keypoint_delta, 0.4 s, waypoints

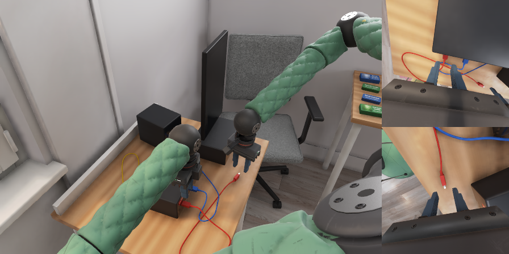R 180 786 741, 0 100 0, -79 0 61, 35. L -18 719 577, 2 100 -1, 37 0 93, 27. Base. Camera 1596, -1 63 78, 100 1 0

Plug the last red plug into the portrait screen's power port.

R501514500486500510510500490 L500499500 B500500500
